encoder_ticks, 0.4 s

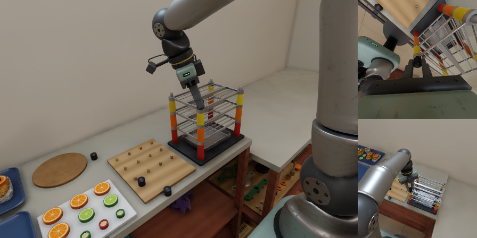R joints 17 5 24 110 -15 80 -37, 399 -12 221, -22 -26 -94, 76 -65 0, 21. Torso joints 485. Base. Camera 0 391 471, 69 -55 -47, -65 -76 -5
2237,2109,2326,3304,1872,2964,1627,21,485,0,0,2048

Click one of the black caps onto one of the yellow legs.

2236,2115,2324,3317,1868,2946,1632,11,484,0,0,2048
